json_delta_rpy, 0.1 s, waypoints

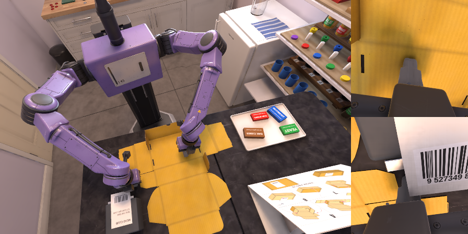R 600 -167 12, 0 0 -100, -15 -99 0, 0. L 575 94 16, 8 -19 -98, -16 -97 18, 0. Base. Camera 803 0 760, -50 15 -85, 40 91 -7

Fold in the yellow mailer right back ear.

{"right": {"position": {"x": 0.8, "y": 1.3, "z": -0.1}, "rotation": {"roll": 0.1, "pitch": 0.1, "yaw": 0.0}}, "left": {"position": {"x": 0.2, "y": -0.1, "z": -11.1}, "rotation": {"roll": 0.5, "pitch": 0.3, "yaw": -0.1}}, "base": {"forward": 0.3, "left": 0.0, "turn_left": 0.0}}
